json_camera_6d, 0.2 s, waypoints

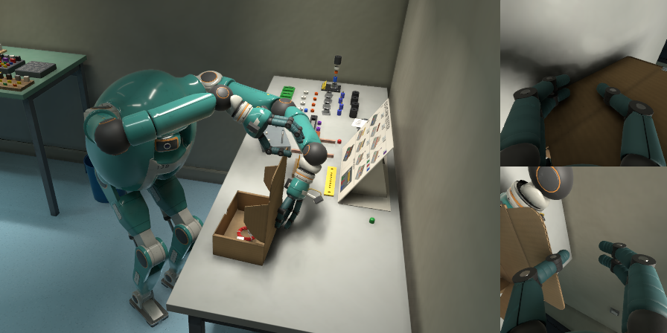R 116 -58 1264, 84 55 5, 47 -67 -57, 43, tips 0 -30 145, 12 30 147, -12 31 147. L 97 173 1418, -42 90 12, -40 -6 -91, 40, tips 0 29 146, 12 -28 147, -12 -28 147. Base. Camera 943, 3 -85 -53
{"right": {"position": [0.116, -0.058, 1.264], "rotation": [0.278, -0.499, 0.821, 0.473, -0.673, -0.569], "gripper": 0.043, "thumb": [0.000, -0.030, 0.145], "index": [0.012, 0.030, 0.147], "middle": [-0.012, 0.031, 0.147]}, "left": {"position": [0.097, 0.173, 1.418], "rotation": [0.813, 0.435, -0.387, -0.401, -0.063, -0.914], "gripper": 0.040, "thumb": [0.000, 0.029, 0.146], "index": [0.012, -0.028, 0.147], "middle": [-0.012, -0.028, 0.147]}, "base": [0.000, 0.000, 0.000]}

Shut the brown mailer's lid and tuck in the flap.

{"right": {"position": [0.116, -0.059, 1.263], "rotation": [0.278, -0.498, 0.821, 0.471, -0.674, -0.568], "gripper": 0.046, "thumb": [0.000, -0.033, 0.146], "index": [0.012, 0.031, 0.147], "middle": [-0.012, 0.031, 0.147]}, "left": {"position": [0.097, 0.173, 1.418], "rotation": [0.813, 0.435, -0.387, -0.402, -0.063, -0.914], "gripper": 0.040, "thumb": [0.000, 0.029, 0.146], "index": [0.012, -0.029, 0.146], "middle": [-0.012, -0.028, 0.147]}, "base": [0.000, 0.000, -0.001]}
